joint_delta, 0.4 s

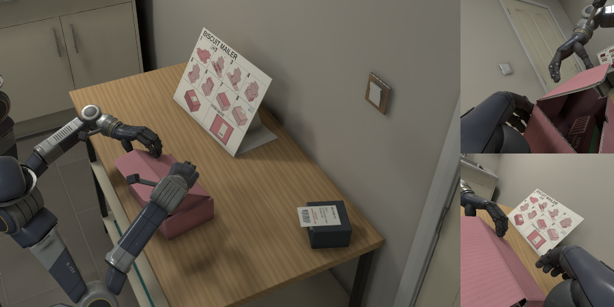R joints 51 42 -54 103 73 -75 -19, 491 -113 997, 7 37 -93, 65 69 32, 85, tips 15 -4 124, 21 96 126, 4 97 125, -13 97 122, -28 95 107. L joints 28 8 -12 97 81 -75 -63, 478 98 942, 30 -67 -68, -50 50 -71, 56, tips 16 -14 124, 21 -87 125, 4 -83 125, -13 -79 121, -28 -80 109. Torso joints 585. Base. Camera 126 -1195 2092, 33 68 -65, 90 -44 0

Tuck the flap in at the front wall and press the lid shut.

R359679461548361330901499t500501500i500500500m500500500r500500500l499503499 L499500499496499502497502t500503500i500504500m500501500r500500500
